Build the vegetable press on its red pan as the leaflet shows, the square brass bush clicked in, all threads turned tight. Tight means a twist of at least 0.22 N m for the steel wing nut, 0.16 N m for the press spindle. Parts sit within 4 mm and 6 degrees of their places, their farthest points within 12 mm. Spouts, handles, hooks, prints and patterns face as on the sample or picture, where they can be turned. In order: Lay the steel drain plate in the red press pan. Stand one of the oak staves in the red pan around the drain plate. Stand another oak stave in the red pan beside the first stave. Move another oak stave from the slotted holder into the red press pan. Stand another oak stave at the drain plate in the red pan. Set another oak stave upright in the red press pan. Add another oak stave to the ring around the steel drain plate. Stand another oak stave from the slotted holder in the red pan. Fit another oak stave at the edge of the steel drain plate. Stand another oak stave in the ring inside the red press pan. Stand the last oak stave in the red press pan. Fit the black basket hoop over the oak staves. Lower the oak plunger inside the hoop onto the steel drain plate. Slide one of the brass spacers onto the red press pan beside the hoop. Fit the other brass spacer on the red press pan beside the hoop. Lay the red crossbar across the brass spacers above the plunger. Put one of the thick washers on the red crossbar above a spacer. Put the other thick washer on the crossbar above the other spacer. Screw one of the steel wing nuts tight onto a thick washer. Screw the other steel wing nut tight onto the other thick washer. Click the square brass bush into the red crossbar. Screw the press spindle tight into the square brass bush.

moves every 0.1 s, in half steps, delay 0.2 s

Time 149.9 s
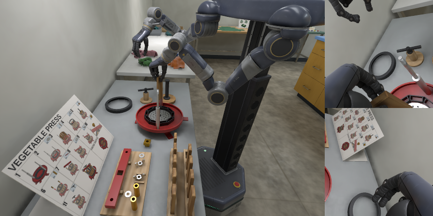C534 R470580508500600500425500434027t515526625i524568626m506568625r490541566l479539560e536569571 L496599465500600500575500434007t515464624i523442625m505443625r490458556l478458551e568602431

L489512524502536501500
L493516524500536500500
L496518524499536502500
L498522521502532501500
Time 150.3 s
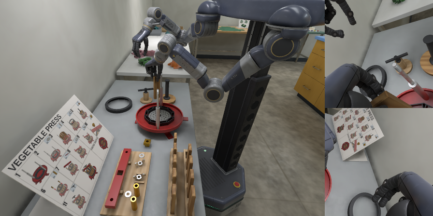C534 R470580508500600500425500434027t515526625i524568626m506568625r490541566l479539560e536569571 L492602471500600500554500416007t515464624i523442625m505443625r490458556l478458551e562598431

L501526517502528501500
L501530513500524500500t500481493r500499500
L502532511500520500500
L504534508500512500500
